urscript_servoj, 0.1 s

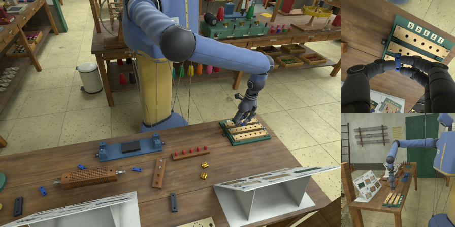R joints 95 20 -111 97 -71 2 81, 751 -16 115, 0 0 -100, 7 100 0, 8, tips 0 -16 159, 15 14 160, -15 15 160. Torso joints 760. Base. Camera 1099 -800 880, -57 45 -68, 60 80 2
servoj([1.6524, 0.3518, -1.9302, 1.7001, -1.2314, 0.0273, 1.4110])
rq_move(242)
set_thumb([0.000, -0.016, 0.159])
set_index([0.015, 0.014, 0.160])
set_middle([-0.015, 0.015, 0.160])
set_torso([0.760])
set_base([0.000, 0.000, 0.0000])

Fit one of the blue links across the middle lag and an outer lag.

servoj([1.6339, 0.2578, -1.9141, 1.5855, -1.2383, 0.0405, 1.5097])
rq_move(255)
set_thumb([0.000, -0.012, 0.156])
set_index([0.015, 0.010, 0.158])
set_middle([-0.015, 0.012, 0.159])
set_base([0.000, 0.000, 0.0004])
